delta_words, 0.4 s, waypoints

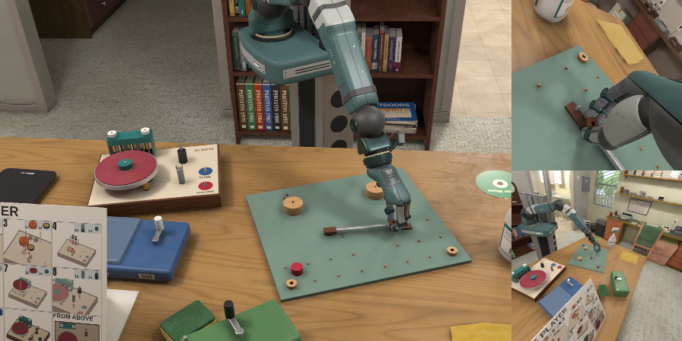R 260 891 1053, 0 100 0, 34 0 -94, 11, tips 16 34 125, 24 60 126, 6 61 126. Base. Camera 924, -4 57 82, 100 6 0

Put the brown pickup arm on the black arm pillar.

R left 48 up 96 near 17 cw 4 close 11t501513496i499494498m500494497 B500500500
